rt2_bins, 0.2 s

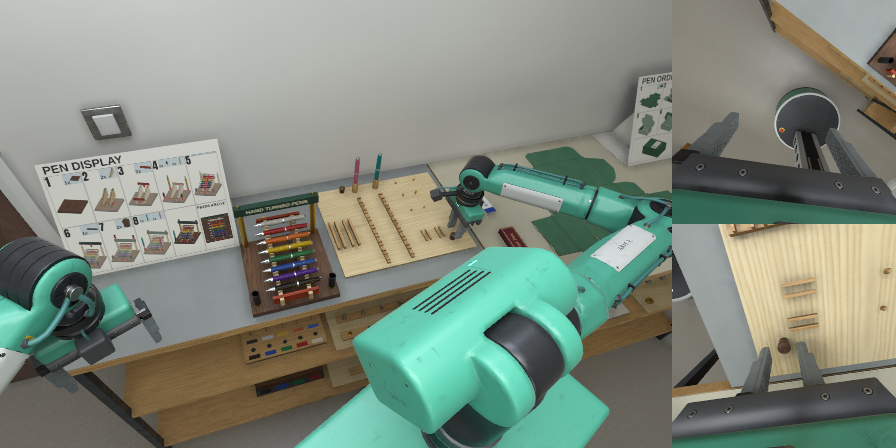R 398 -559 51, 0 1 -100, 93 -37 0, 32. L 426 282 331, 0 0 -100, 0 -100 0, 110. Camera 45 201 915, 50 -44 -75, -63 -78 4

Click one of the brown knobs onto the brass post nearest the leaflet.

0 128 128 117 128 128 128 181 128 128 128 128 128 128 0
